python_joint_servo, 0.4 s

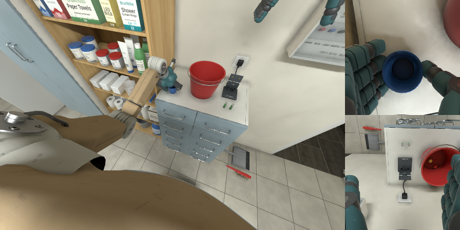R joints 115 18 0 19 -114 -83, 666 -150 492, 0 0 -100, -1 100 0, 156, tips 0 -96 181, 43 93 184, 14 93 184, -14 93 184, -43 93 184. L joints 30 17 85 -160 83 -92, 685 266 52, 50 -10 -86, -18 -98 1, 56, tips 0 43 180, 43 -39 183, 14 -39 183, -14 -39 183, -43 -39 183. Torso joints 661. Camera 90 29 599, 54 21 -82, 37 -93 0
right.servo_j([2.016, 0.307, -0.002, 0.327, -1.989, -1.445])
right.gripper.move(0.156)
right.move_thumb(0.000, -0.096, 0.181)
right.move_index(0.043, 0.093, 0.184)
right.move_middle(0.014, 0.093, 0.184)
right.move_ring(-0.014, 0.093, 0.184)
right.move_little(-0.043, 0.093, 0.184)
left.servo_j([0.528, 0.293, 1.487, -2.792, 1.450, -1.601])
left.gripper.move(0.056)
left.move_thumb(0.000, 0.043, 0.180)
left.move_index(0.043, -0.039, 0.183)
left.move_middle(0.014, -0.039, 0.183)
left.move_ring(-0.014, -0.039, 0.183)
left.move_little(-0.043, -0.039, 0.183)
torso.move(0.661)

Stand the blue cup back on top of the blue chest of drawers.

right.servo_j([2.016, 0.307, -0.020, 0.327, -1.989, -1.445])
left.servo_j([0.526, 0.296, 1.496, -2.787, 1.455, -1.598])
left.gripper.move(0.060)
left.move_thumb(0.000, 0.046, 0.180)
left.move_index(0.043, -0.041, 0.183)
left.move_middle(0.014, -0.041, 0.183)
left.move_ring(-0.014, -0.041, 0.183)
left.move_little(-0.043, -0.041, 0.183)
